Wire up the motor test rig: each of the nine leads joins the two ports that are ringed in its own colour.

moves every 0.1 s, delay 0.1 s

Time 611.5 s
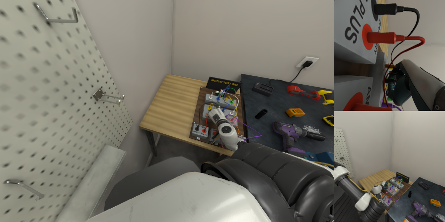C553 R583650357554559560438479576000t512537606i518556608m507545562r490542556l478542551e613588254 E478553

hold
hold
hold
hold
R499505499t508523484i505477483m500500501r500501500
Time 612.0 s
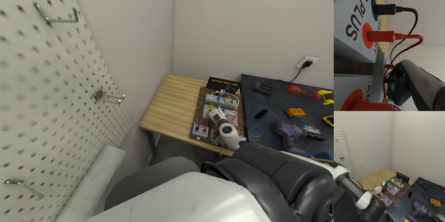C553 R583650357553560561437480575000t512536606i518556608m507545562r490542556l478542551e614586255 E478553

R498500500t507513492i503488491m500499505r500498502l500500502
R498499500t505501499i500501498m500499506r500498505l501497505
Rt504496501i499506500m500499507r500498509l501498505
R499498501499498495500t504496501i499507501r500500508l500499503
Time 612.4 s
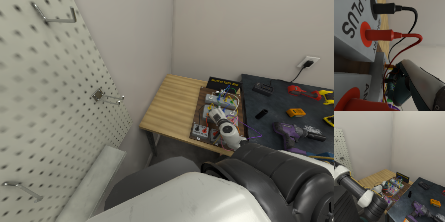C553 R583650356553559561436481574001t515534606i518559607m507544568r490540561l479539555e615584255 E478553

R500496503496499494500i499505501r500500506l500500502
R500496503497499495500t503498500m499500502r500500504l500500502
R499497501499499497500t501500499m499500503r500500503
Rm500500503l500500502
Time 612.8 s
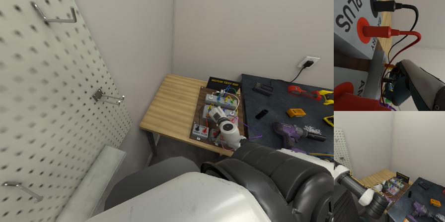C553 R584649357555559559434487574007t519531607i518564608m506543571r490540567l479539558e616583256 E478553

Rt499501500i500499500m500501504
Rm500501504
Rt499501500i500498500m500501504r500500499
Ri500497500
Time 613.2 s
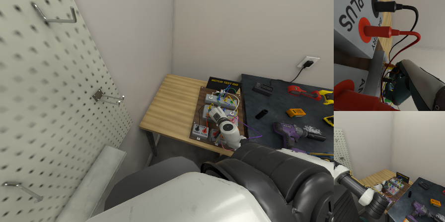C553 R584649356556558559434488574007t518532607i518564608m506543574r490540569l478539559e616582257 E478553

R499500502r500500498
hold
Rt500504500i501494499m500501501
Rt500499500
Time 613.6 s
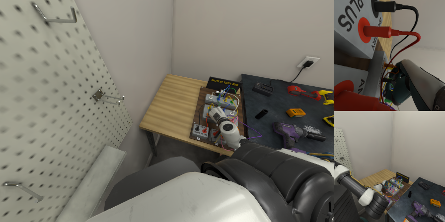C553 R584649357556558559434488574004t518533606i518561608m507543574r490540567l478539559e616583257 E478553

Ri501494500
Rt500502499i500498499m499500500r500500499
Rt501511495i502491494m500500498r500500497l501500499
Rt502521489i504483488m500500497l501500497
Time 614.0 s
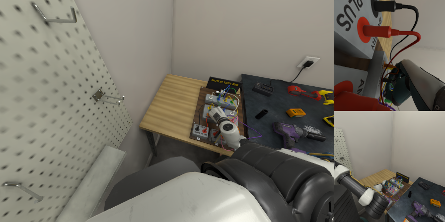C553 R584649357556558559434488574002t518533606i519557607m506544573r490540565l479539559e616583257 E478553

Rt503525484i505479485m500500497r500500497
Rm500500497r500500497l501500497
Rt504524484m500500497r500500497
Rt504524484m500500497r500500497l500500498
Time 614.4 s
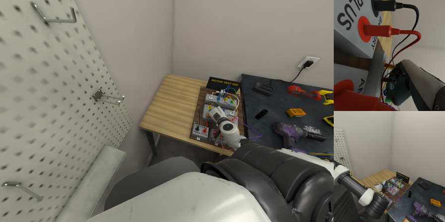C553 R584649357556558559434488574000t517535606i519555606m506544569r490540562l479539555e616582257 E478553

Rt504524484i505479486m500500497r500500497l500500498
Rt504524483m500500497l500500498
Rt504525483i505479485m500500497r500501497l500501498
hold
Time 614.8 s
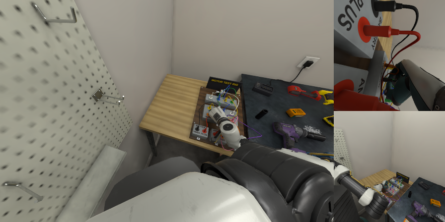C553 R584649357556558559434488574000t517536606i519556606m507544565r491540558l479540553e616582257 E478553

Rm500501498l500501498
R499501501501501501500m500501498r499501499l500501499
R499505499503503503500
R500508498504506503500
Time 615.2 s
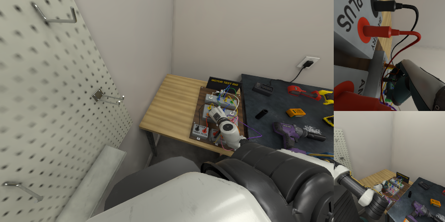C553 R584649356556558559436485575000t516536606i519556607m507545563r490541557l478541551e615585255 E478553

R500509498503510503500i505478485r500502499l500501499
R501508499502513502500
R501508499500514501500
R501508500499512500500
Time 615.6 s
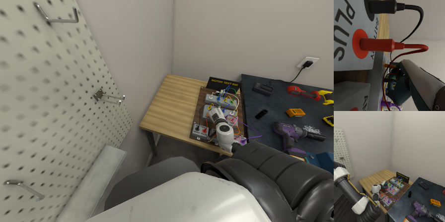C553 R584650356563558551450480584000t513537606i519556607m507545563r490543556l478542551e606599248 E478553

R501507500499508500500
hold
hold
hold
